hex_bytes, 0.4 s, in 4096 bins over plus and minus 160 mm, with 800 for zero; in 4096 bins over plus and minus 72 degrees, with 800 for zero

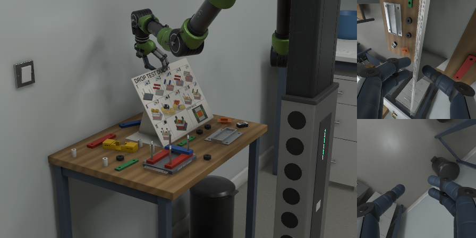R 574 636 2518, 0 100 0, -97 0 -25, 37, tips 0 -28 145, 12 27 147, -12 27 147. L -76 591 2281, 56 83 0, -74 49 46, 18, tips 0 18 144, 12 -17 146, -12 -17 146. Base. Camera 848, 0 34 94, 100 0 0

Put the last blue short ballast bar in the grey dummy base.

800800800800800800B4380080080080080080080080080080180680D800800800F0E8007A98028008587FE8008587FE800800800
